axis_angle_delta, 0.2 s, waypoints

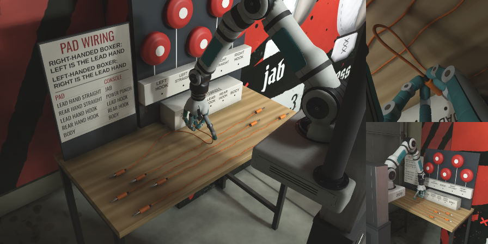R 575 -9 62, 6 0 -100, 99 -13 6, 86, tips 0 -119 127, 12 -4 147, 13 12 146, -13 12 146, -12 -4 147. Base. Camera -245 955 942, 56 -61 -56, -73 -68 1

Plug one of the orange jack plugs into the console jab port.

position: 0.3 -0.3 -0.1; gripper: 7.1; thumb: 0.0 0.0 0.0; index: 0.1 0.0 0.0; middle: -1.5 -0.1 -0.5; ring: 1.5 -0.1 -0.5; little: -0.1 0.0 0.0
base: 0.0 0.0 0.0
